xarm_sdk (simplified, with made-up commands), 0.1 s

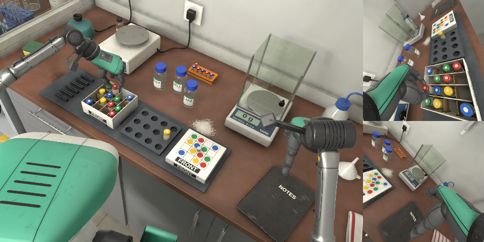R 434 -432 1138, 0 -1 -100, 100 0 0, 96, tips 15 -12 123, 21 106 124, 4 106 125, -13 107 122, -28 104 102. L 631 132 982, 10 1 -100, -27 96 -2, 7, tips 15 -32 124, 16 -63 125, 7 -45 62, -10 -43 56, -22 -42 51. Base. Camera -67 -270 1724, 64 14 -76, 30 -95 8
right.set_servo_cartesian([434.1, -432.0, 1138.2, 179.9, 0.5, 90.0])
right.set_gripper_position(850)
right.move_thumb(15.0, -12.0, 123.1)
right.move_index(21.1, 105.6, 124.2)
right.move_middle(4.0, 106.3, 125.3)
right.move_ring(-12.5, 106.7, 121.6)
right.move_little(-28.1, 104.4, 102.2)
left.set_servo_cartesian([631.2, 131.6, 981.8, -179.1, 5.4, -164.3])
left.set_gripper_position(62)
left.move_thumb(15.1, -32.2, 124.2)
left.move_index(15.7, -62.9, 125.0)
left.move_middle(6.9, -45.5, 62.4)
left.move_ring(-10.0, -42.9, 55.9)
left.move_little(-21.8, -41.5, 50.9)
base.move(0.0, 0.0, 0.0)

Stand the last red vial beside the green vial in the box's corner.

right.set_servo_cartesian([434.0, -432.5, 1138.3, 179.8, 0.5, 90.0])
left.set_servo_cartesian([632.2, 132.2, 966.4, -178.9, 5.4, -164.3])
left.set_gripper_position(0)
left.move_thumb(16.1, -42.6, 121.3)
left.move_index(17.0, -52.7, 121.9)
left.move_middle(6.9, -45.0, 62.8)
left.move_ring(-10.1, -43.2, 55.8)
left.move_little(-21.4, -41.5, 50.9)
